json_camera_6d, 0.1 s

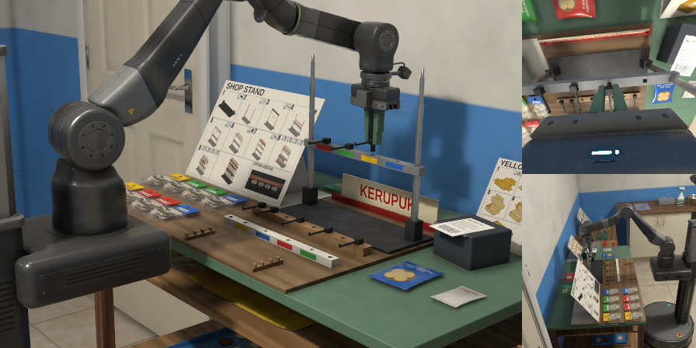R 256 -81 1834, 0 97 25, 63 20 -75, 14. Base. Camera 617, 1 -97 -26
{"arm": {"position": [0.256, -0.081, 1.834], "rotation": [0.779, -0.158, 0.607, 0.627, 0.200, -0.753], "gripper": 0.014}, "base": [0.000, 0.000, 0.000]}

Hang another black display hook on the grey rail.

{"arm": {"position": [0.256, -0.077, 1.834], "rotation": [0.779, -0.164, 0.605, 0.627, 0.196, -0.754], "gripper": 0.000}, "base": [0.000, 0.000, 0.000]}
